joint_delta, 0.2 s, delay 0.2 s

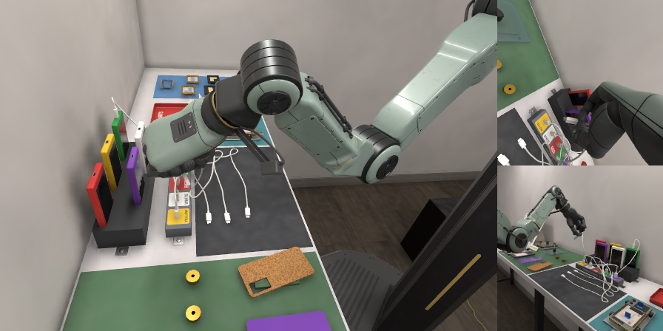R joints -69 41 91 -34 -99 -15, 436 565 190, 42 -36 -83, 55 83 -8, 0, tips 21 47 129, 25 62 130, 8 54 76, -14 52 67. Torso joints 623. Base. Camera 107 832 532, 44 -66 -61, -79 -61 9

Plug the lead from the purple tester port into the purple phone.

R472530317182653545500t503513493i503488493m500500501r500500500 B500500500
